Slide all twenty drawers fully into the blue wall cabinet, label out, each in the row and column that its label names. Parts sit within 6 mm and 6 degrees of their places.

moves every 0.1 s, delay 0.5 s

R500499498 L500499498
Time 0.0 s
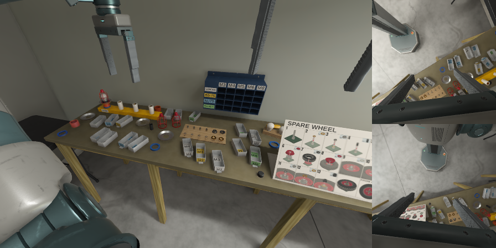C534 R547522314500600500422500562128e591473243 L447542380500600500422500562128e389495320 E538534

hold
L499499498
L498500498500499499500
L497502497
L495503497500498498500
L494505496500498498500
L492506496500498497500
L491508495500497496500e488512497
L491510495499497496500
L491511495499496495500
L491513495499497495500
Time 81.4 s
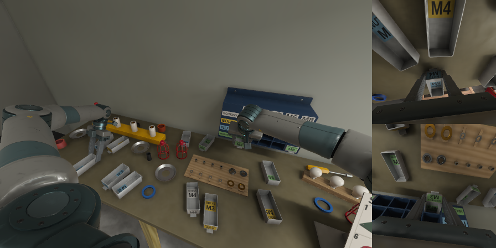C534 R570629395518587546406500535051e599559289 L373657391477587456589500454051e380565343 E538534

hold
R500499498500500500510
R500499498500500500509
hold
hold
R498498494 L500495498
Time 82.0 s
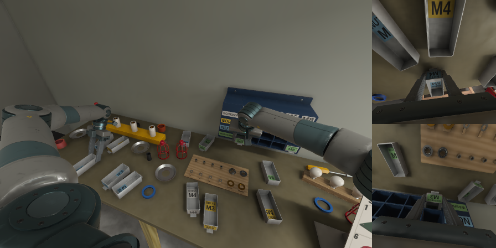C534 R571628398518586547406500535051e598560290 L373657391477587456589500454051e380565343 E538534

R495499487 L498490498
R494499480 L499478502
R494499477500501501500 L502465507
R498499479 L512454516500501500500
R506499483 L525448524500502500500
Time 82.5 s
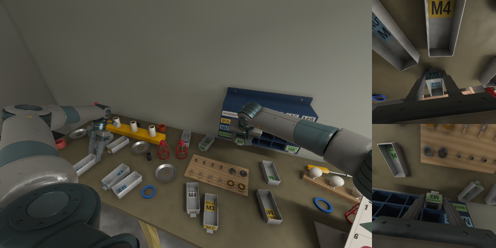C534 R571628398518586547406500535060e597560290 L373657391477587456589500454051e380565343 E538534

R513500492500500500500 L540449529500505501500
R515500504 L553453529500510501500
R513500513 L558460524499513501500
R509499517 L557468518499515501500
R507498516 L554474513499516500500e526494522
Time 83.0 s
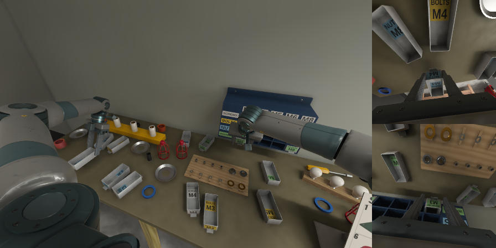C534 R569628391518586547407500536060e602558288 L375646395477587456589500454051e380563342 E538534

R506498514e490503506 L557477509500518500500e526486520
R505498511501500500508e491504505 L565476506500522500500e529480521
R503498503e492504504 L571477502500524501500e533480522
R500496494 L575478500499526501500e535479521
R498489481 L576480496499527501500e536483521
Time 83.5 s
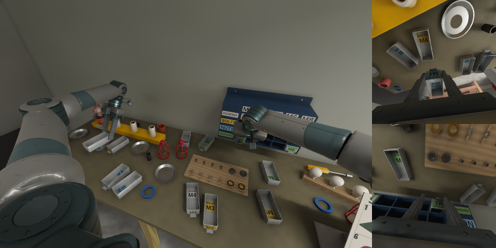C534 R574629394518587547407500536060e603559287 L396629406470586460581501441051e388563350 E538534

R498480470 L576482492499528500500e539482521
R502469459 L576483488499529500500e541479520
R506461452 L576485485499530500500e544470518
R512455448 L576486483499531500500e547464516
R516454447499501500500 L575488481500531501500e550468515
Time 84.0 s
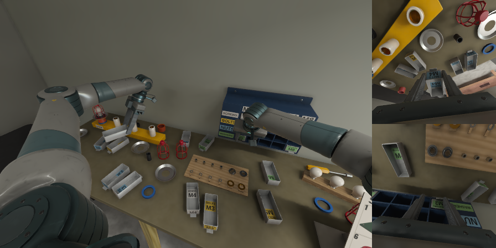C534 R575628396518586547407500536060e600559288 L423620408457586472557501418051e399556358 E538534

R519455446499502500500 L574489479500532501500e549475513
R521456446499503500500 L574490476500533501500e550482512
R523458445499504500500 L574492474499534500500e552486511
R526460444499504500500 L575493472499535501500e556484509
R528462443499505500500 L575494470500536501500e559477505
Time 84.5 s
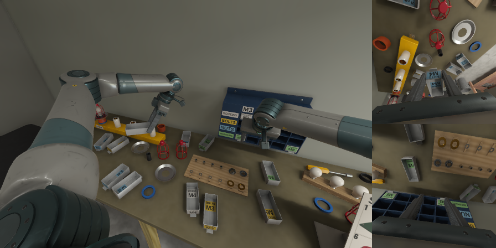C534 R577615379518586548407500536068e613550280 L455614404448585492517501401051e415546366 E538534

R530466442499506500500 L575495469500537501500e559476502
R531469441499507500500 L575496467500538500500e558479499
R532473440499507501500 L574498466500539500500e557486498
R534477440499507500500 L574500465501541500500e554491497
R535482438499507500500 L575501465501543500500e554493495
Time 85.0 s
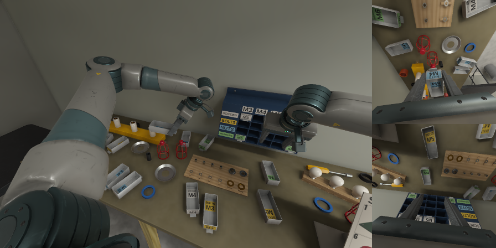C534 R586598358520586547408500540068e628537264 L486611394449584517469500405051e435537371 E538534

R537487438499508500500 L577503465501545500500e551496494
R537492437499508501500 L577504465501547501500e548498493
R537498440499507500500 L577507467501548500500e540507495
R534503443499506500500 L576509470501549500500e533513497
R529507451499504500500 L573512476501548499500e524516499
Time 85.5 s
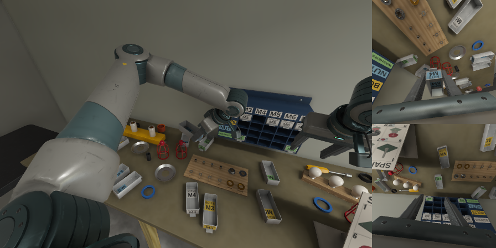C534 R600585332525586545413500549068e642528240 L520611380468583545419500442051e463528370 E538534

R524508459499503500500 L569514483502546499500e518515500
R517507470 L560515493501537499500
R511506480 L550514503501527499500
R505503489 L535510510500516499500
L521506513
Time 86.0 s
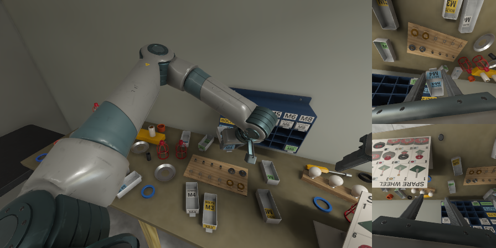C534 R615585308528586542418499557068e650530216 L552614368503582556400500507051e479529369 E538534

L509502511
R499499499
hold
hold
R499499499
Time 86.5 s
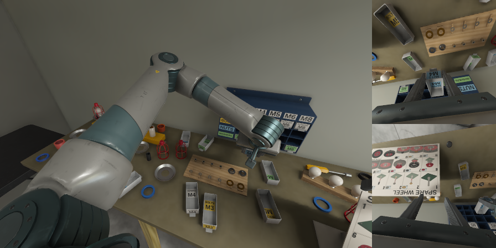C534 R620587300529587541418500558068e653533206 L572619368525582552410500543051e484534369 E538534

hold
hold
hold
R498498500 L497499500
R497498501
hold
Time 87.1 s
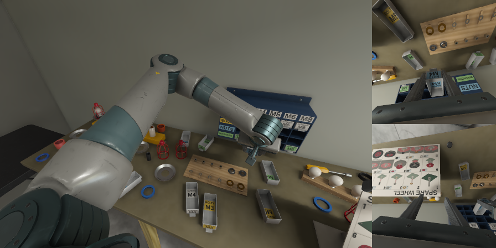C534 R620587300529587541419500558068e653533205 L573620369525582552410500544051e484535369 E538534

L498499500
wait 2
L499499500
L500499502501500499500
L500500504
L500501506501499499500
L499502506
